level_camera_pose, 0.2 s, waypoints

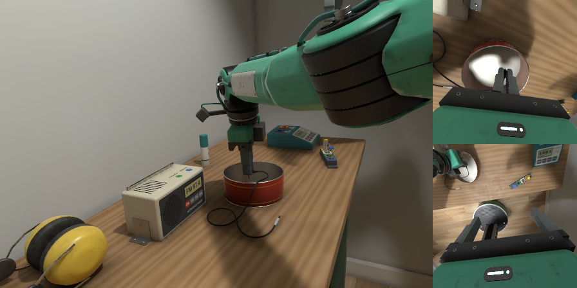R 279 -64 793, 0 100 0, 47 0 88, 110. L 57 264 705, 6 99 16, 32 -17 93, 6. Camera 325, -2 27 96, 100 7 0
R570484448500600500547500588110 L514566426506599516532483593006

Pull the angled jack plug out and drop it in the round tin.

L514572426506598517532482593000
